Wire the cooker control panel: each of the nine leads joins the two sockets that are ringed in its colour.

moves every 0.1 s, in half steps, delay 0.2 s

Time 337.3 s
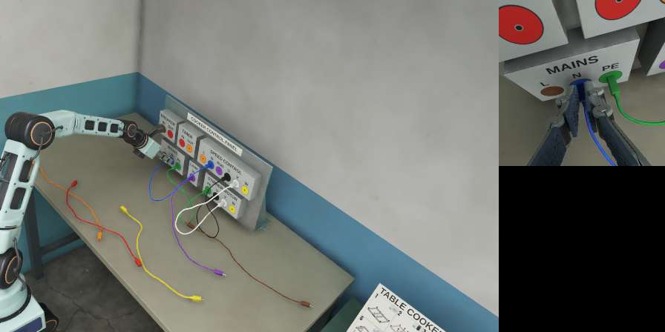C535 R462750591548571552574499433010e385670486

hold
R509502508506500497500
R503502503504500498516
R501500501
hold
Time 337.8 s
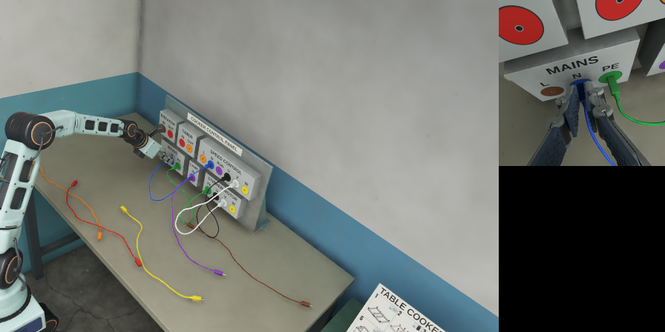C535 R462750591548571552574500433010e385670485

hold
hold
hold
R493492493
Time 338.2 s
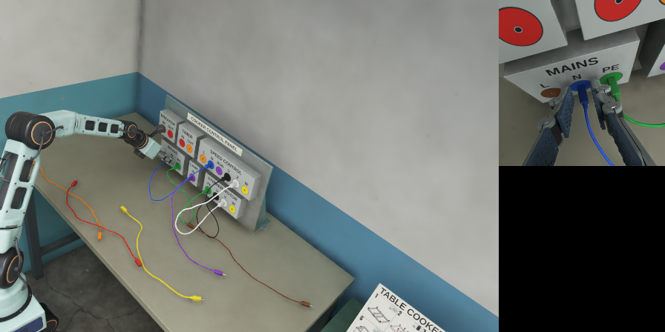C535 R462750591548570553574500433026e385670485

R484482482499500501500
R468466467494500506500
R453460450489500509500
R440466435486502512500
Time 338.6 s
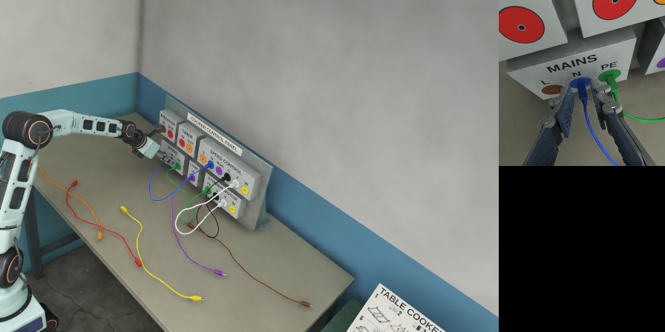C535 R460749589548570553574500433026e383668483

R432478424483506517500
R441486414482514519500
R458488408482522519500
R492486401489528512500
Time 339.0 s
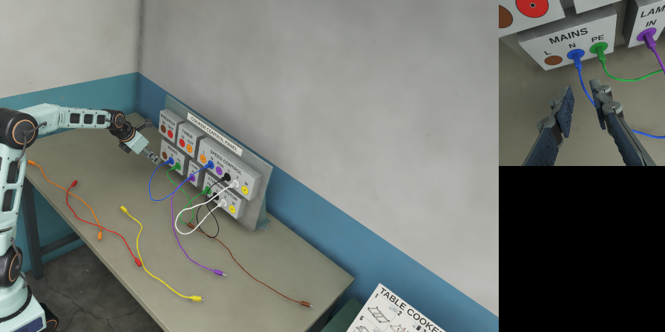C535 R448742576542579545573500431026e379660470

R524484399496530504500
R547484404499530499500
R561484412501530496500
R569482416503530491500
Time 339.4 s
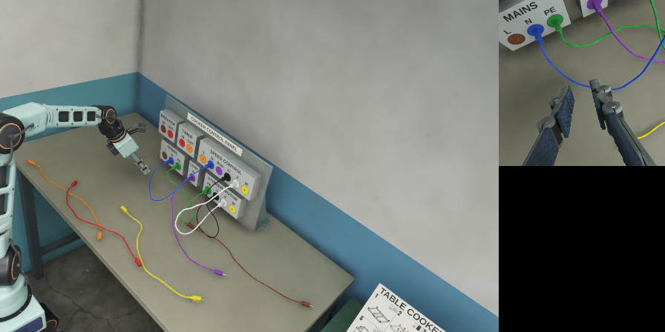C535 R446738554542585531559501419026e378655457

R574482416503532491500
R573482420504530490500
R574484419503530489500
R573482417501530487500
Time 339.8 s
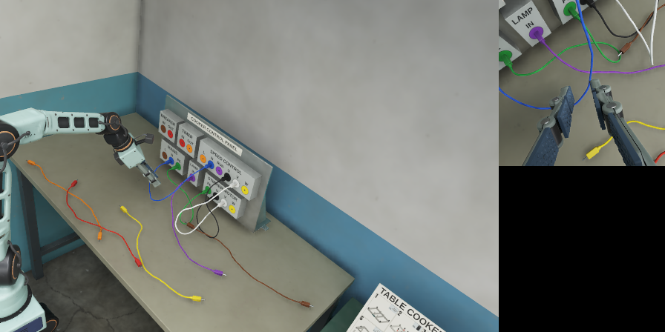C535 R460734536552582523539501408026e380653448

R571486419501530487500
R574490419501530487500
R576496420501530490500
R574506422500530492500
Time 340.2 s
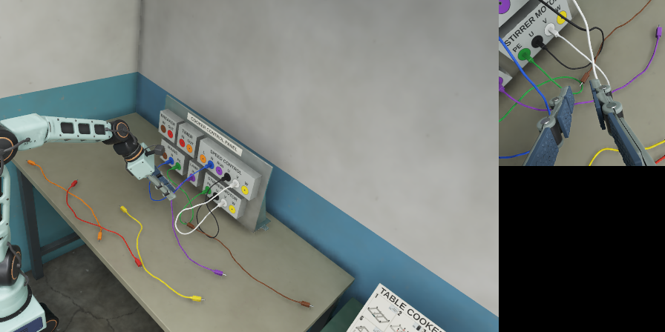C535 R476731518563577511517500402026e381652443

R576514423498532493500
R576526426498530496500e507514568
R576534429500530500500
R573540432500528500500
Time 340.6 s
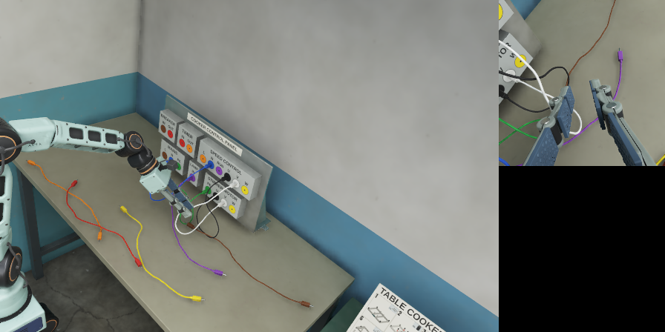C535 R493732501569573496495500400026e383653448

R566546439500526500500
R555544450500522497500
R544536462498514493500
R532526469497508494500
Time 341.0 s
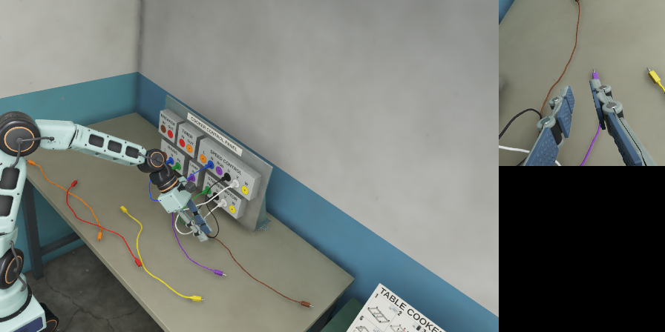C535 R509741486566573482473500404026e389659465

R519518480
R512510490
R508506494
R504504496
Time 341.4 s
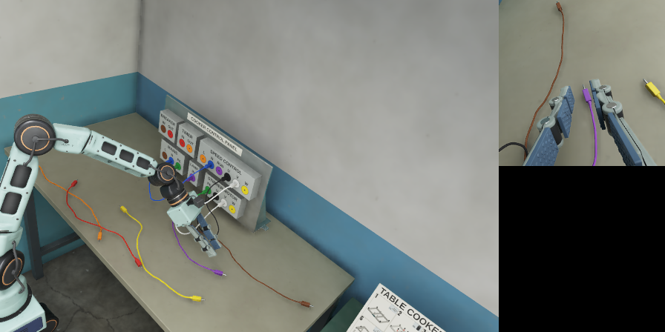C535 R517747479566571476466500406026e394663472

hold
hold
hold
R503510500
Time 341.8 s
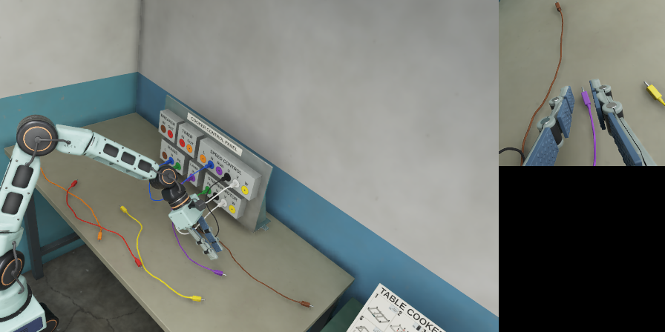C535 R518748478566571476466500406026e395663472

R507522498501496499500
R513544498500492500500
R516556498500488500500
R513556498500488500500
